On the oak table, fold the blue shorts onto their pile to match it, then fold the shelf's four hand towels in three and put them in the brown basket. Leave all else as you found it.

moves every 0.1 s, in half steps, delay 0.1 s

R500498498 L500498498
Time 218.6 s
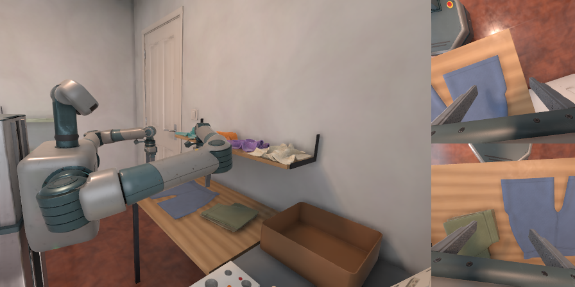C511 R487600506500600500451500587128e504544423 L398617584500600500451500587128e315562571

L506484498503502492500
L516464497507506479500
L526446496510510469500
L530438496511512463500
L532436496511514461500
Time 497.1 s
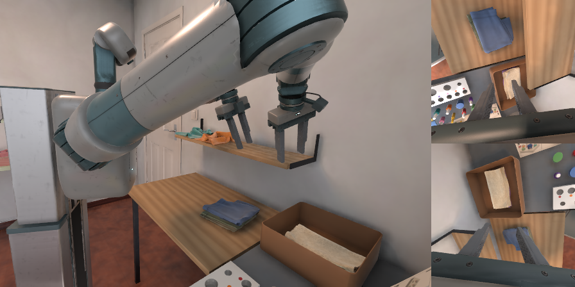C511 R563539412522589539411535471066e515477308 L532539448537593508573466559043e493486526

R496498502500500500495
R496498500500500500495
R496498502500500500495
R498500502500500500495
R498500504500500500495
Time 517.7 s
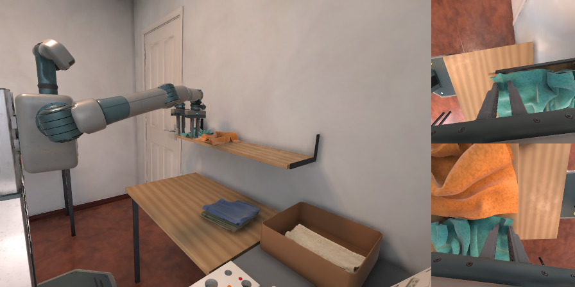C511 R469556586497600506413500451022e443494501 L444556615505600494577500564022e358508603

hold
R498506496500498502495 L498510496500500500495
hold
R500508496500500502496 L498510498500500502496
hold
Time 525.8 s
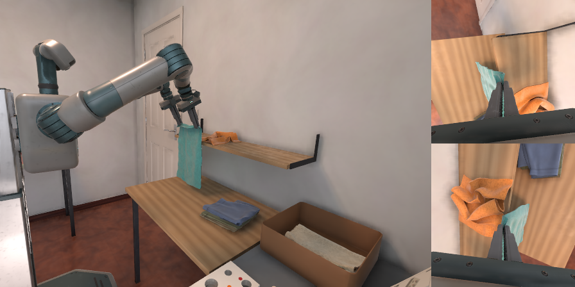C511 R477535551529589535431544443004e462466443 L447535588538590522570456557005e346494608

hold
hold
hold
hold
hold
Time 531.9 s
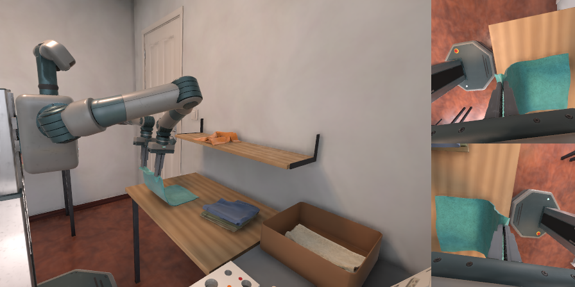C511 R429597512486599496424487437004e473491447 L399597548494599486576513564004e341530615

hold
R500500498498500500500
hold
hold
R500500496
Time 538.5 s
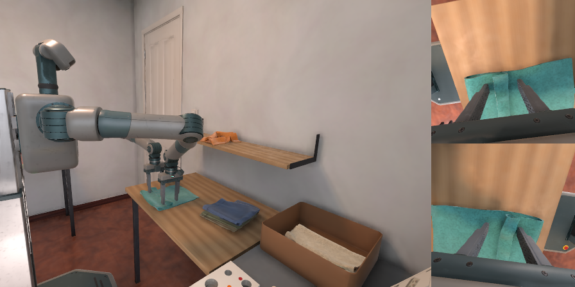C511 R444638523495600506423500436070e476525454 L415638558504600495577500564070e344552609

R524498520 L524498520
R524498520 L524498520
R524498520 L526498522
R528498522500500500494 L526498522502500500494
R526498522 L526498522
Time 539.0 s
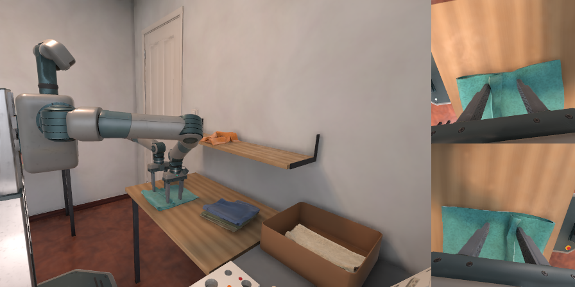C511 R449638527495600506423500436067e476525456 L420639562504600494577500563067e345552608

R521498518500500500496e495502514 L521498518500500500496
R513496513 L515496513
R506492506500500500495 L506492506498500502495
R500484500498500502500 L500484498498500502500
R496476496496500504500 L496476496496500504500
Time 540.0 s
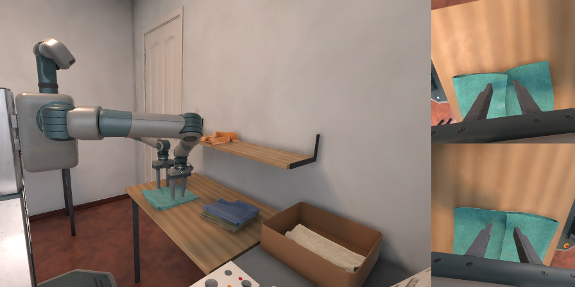C511 R453635531493600504423497436052e475524457 L424635566502600493577503563052e348549607

hold
R500504494500500500504 L496504500500500500504
R501514484498500502500 L492516503498500502500
R501522480 L490526503
R501526486 L492530501
R500524494 L496526498
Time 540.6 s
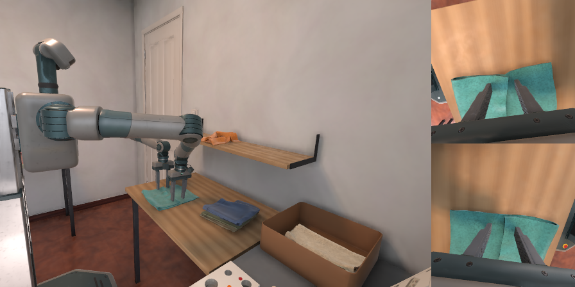C511 R453637529492600503423496436056e475525456 L423638566501600492577505563056e347551607

R498518498 L498520498
R498512498 L498516498
R498508498
L498510498
hold
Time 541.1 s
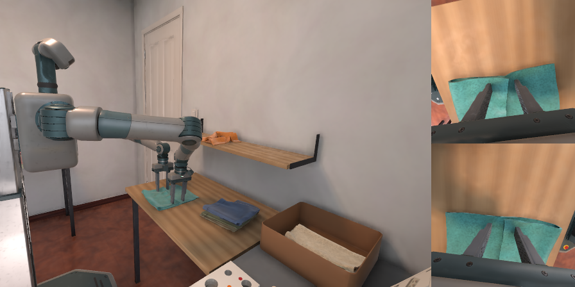C511 R453640528492600503423496436056e475528456 L423640566501600492577504563056e347553606

L498508498
hold
R498506498500500500493 L498508498500500500493
hold
R498506498500500502493 L498506498500500500493
R498504498 L498506500498500500500
R498504498498500502494 L498508500498500502494
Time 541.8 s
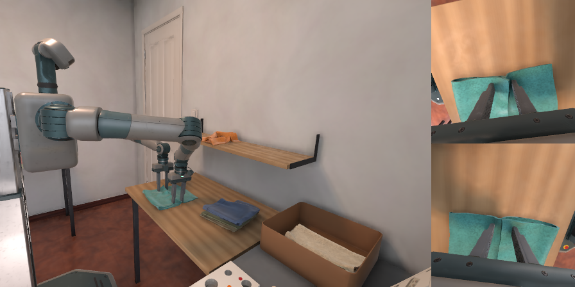C511 R453640528492600503423495436043e475528456 L423640566501600492577504563043e348553606

R498506498
R498506498498500500493 L498506500500500500493
L498506500500500500500
R498506498500500500493 L498508500498500500493
R498506498500500502500
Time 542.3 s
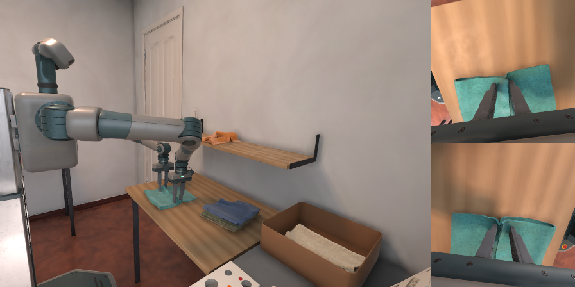C511 R453640528491600502423494436030e475528457 L423640566500600491577506563031e348553606

R500506498498500502494 L498508500498500502493
hold
R500506500498500502493 L496508500498500502493
hold
R498508498498500502495 L494508498498500502495
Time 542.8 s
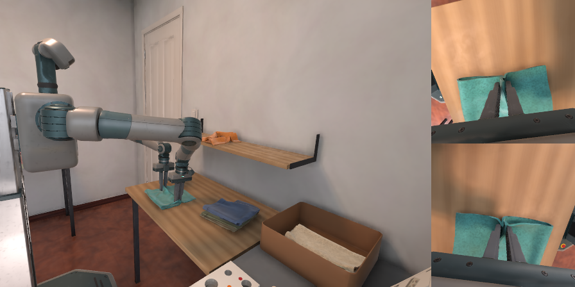C511 R453640528490599501423492436014e475529457 L423640566499599490577507563015e348553606

hold
R498506496498500502496 L494508498498500504496
R498506496498500502500
L496508498498500504497
hold
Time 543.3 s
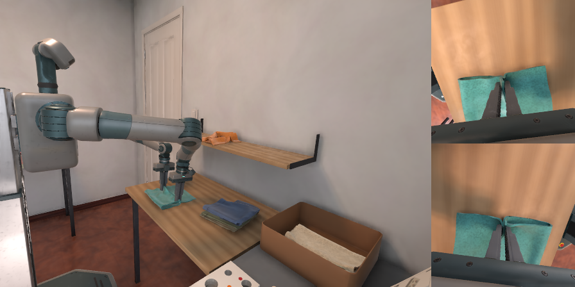C511 R453640529488599500423491436009e475529457 L423640566497599489577509563011e349553605

R496508496498500500497 L494510498498500502497
L494508498
R496506496500500500497 L494508498500498500497
R498506496500500502504 L494508498500498500504
hold
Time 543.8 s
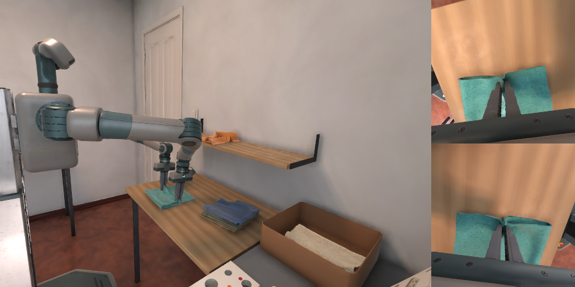C511 R453640529488599499424490436008e475529458 L423640566496599488577510563008e349553605

hold
hold
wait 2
R498494498500500498500 L494496496502500500500
R498482498502502496500 L494484494502500498500
R498468500504502494500 L494472494504500496500
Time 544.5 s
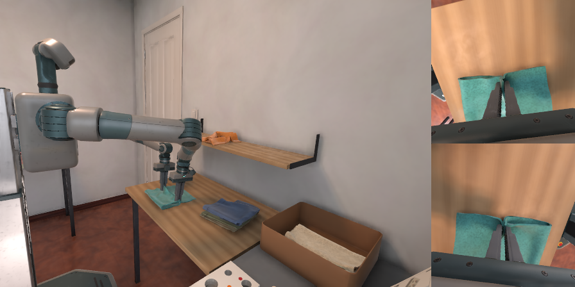C511 R453640529487599499424490436008e475529457 L423640566497599488577510564008e349553605

R500458500504502494504 L494460494504500496504
R500450500505500492500 L496452496506500494500
R500444500505500492504 L498444498506500494500
R498442498505500492500 L498442498508502493500
R498438498505500492500 L498438498508500493500
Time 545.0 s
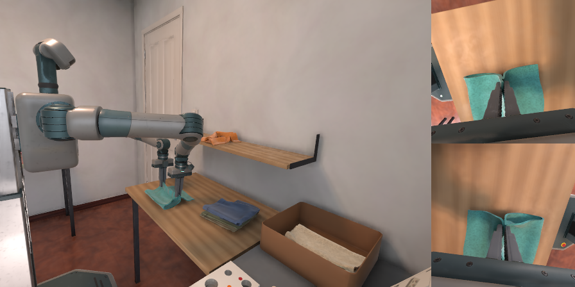C511 R453632529492600503423496437006e476523455 L422632565501600492577505564007e347549608

R496436496505500492500e503454484 L498434498508500493500
R498432496505500492500e501452486 L496432496508500493500
R496430494505500492500e501450482 L496430496508500493500
R496428494508500493500e501456480 L496428496508500493500
R493428492507500491500e500452476 L498426494510500493500
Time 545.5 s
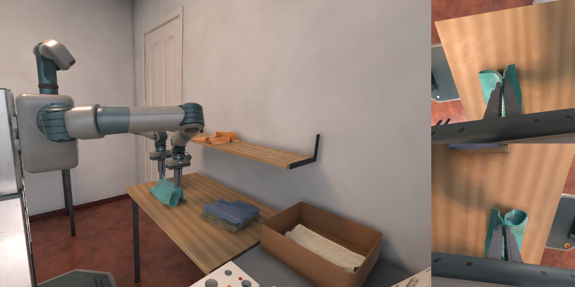C511 R453618528498600507423503436006e477513451 L422619565506600497577497564007e346541610

R493426492509500489500 L495426492511500491500
R491424489511500487500 L491424491513500489500e504450504
R489420485513500487500 L489422487515500489500
R484420479513500487500 L485420481515500489500
R482420477513500487500 L484420477515500487500
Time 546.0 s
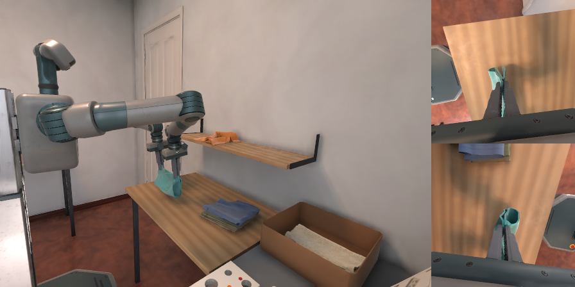C511 R452603527506599514423514437006e476502444 L421603563512599505576487563007e346531612

R482422477513496487500 L482422475515496487500
R484426479513494487500 L480424473515494489504
R486428479513490485500e493458460 L476428472515490489500
R486430479513488485500e491460461 L474430468515488489500
R486432477513488485500e491462459 L469434462515486489500
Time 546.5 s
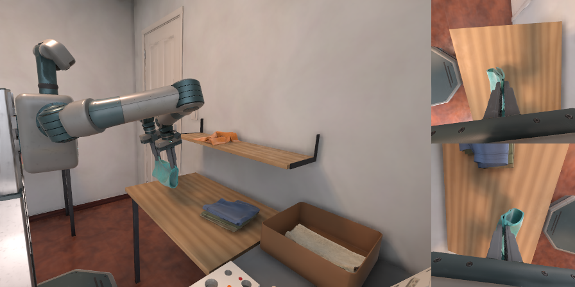C511 R449587522515596524427527437006e476493435 L418587558521596516573473563007e348521611

R486440479511488487500 L469438462513486489500
R489458485507490491500 L476456472510490493500
R493478492
hold
hold
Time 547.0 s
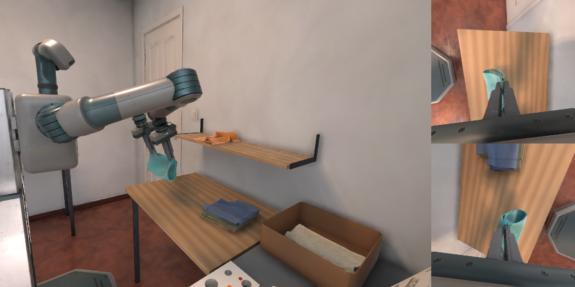C511 R447576518520593532435537434006e474487428 L413576552526593526566463566007e353513608

L498498500502500498500
hold
hold
R498498498
hold
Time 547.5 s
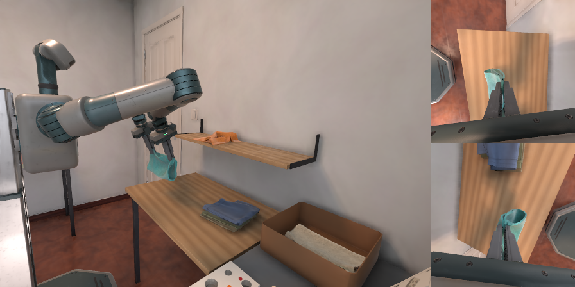C511 R447576519520593532435537434006e474487427 L413576552526593527565463566007e353513607

hold
hold
hold
hold
hold
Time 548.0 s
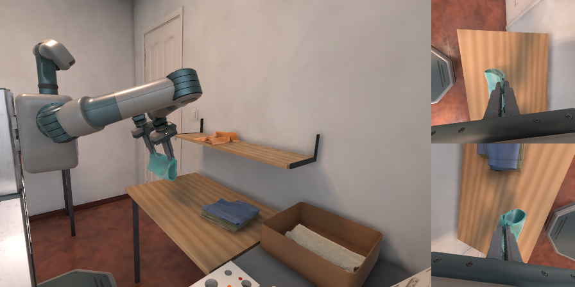C511 R447576519520593532435537434006e474487427 L413576552526593527565463566007e353513607

hold
B501498499
B505493494
B510485487
R504500498502500500500 B516476480
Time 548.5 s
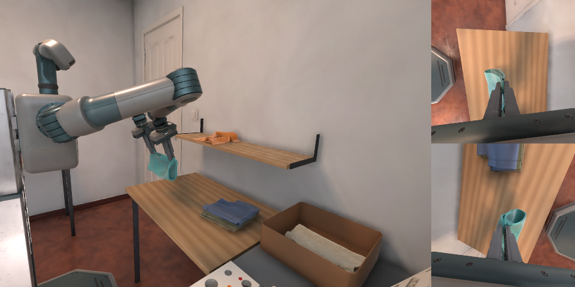C511 R448576518520593532435537434006e475487426 L414576551527593526566463565007e356513607

B521467473
B525460467
B529454462
B532449459
B534445456
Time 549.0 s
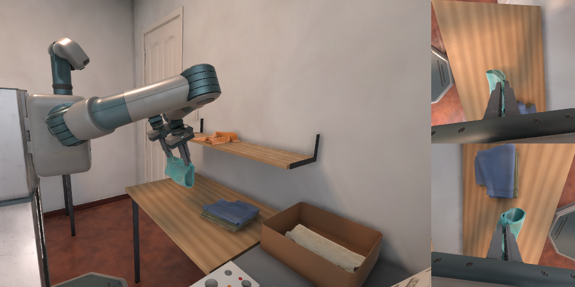C511 R475576496524592530428537442006e491487402 L445576533529593523572463558007e392513595

B534443453
L498498496 B535442452
B535443453
B534445455
B531449458
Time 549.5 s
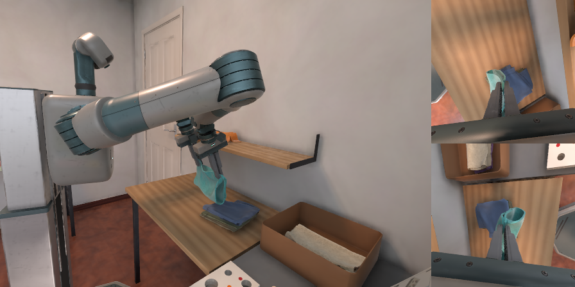C511 R512576456528592526419538455006e512487360 L489576497533593518581463545007e448513567

B529453462
B525459466
B521467472
B516475479
R494496504 B511483486
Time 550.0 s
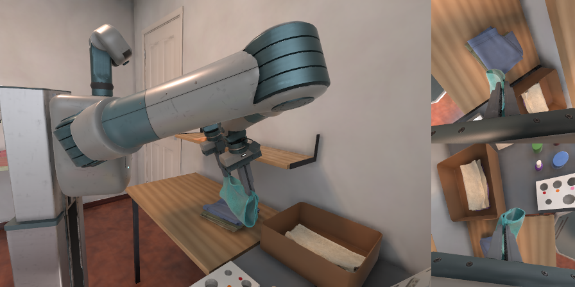C511 R536576419532592522414538467006e523487325 L519576464535593514587463533007e488513539

B506492493
hold
R496496504498502500500
hold
R500500498
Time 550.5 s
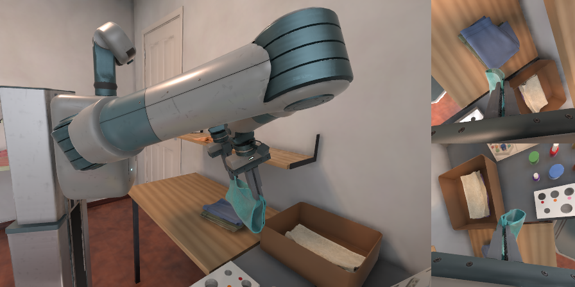C511 R540576413532592521413538469006e525487319 L524576458535593513587463531007e495513534

hold
hold
hold
hold
hold
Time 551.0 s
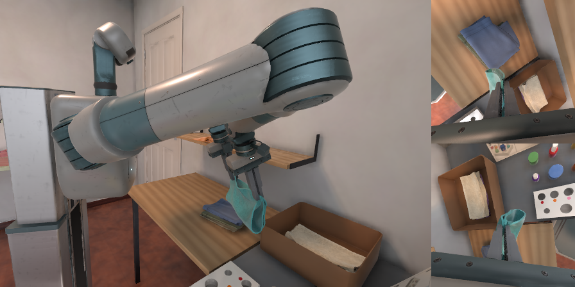C511 R540576413532592520412537469006e525487319 L524576457535593513587463531007e495513533

hold
hold
hold
hold
hold
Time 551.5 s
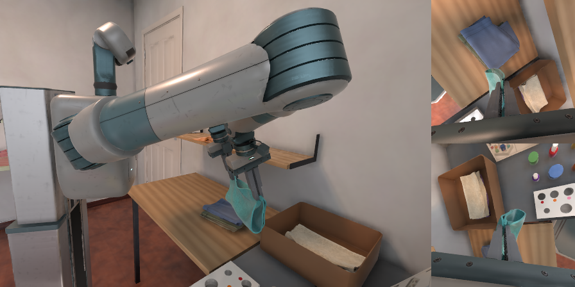C511 R540576413532592520412537469006e525487319 L524576458535593513587463531007e495513533

hold
hold
R525498488502498496500 L521498486502498496500
R552498474503494492500 L546498475503494492500
R574498465507492487500 L563498463505492488500
